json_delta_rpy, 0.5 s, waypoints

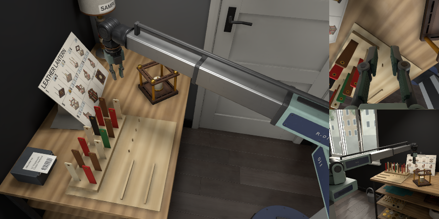R 965 -350 206, 0 0 -100, -76 -66 0, 22. Base. Camera 604 458 917, 12 -66 -74, -98 -19 1

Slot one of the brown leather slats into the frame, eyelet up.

{"arm": {"position": {"x": 33.8, "y": 87.1, "z": 1.1}, "rotation": {"roll": 0.1, "pitch": 0.0, "yaw": 38.6}}}
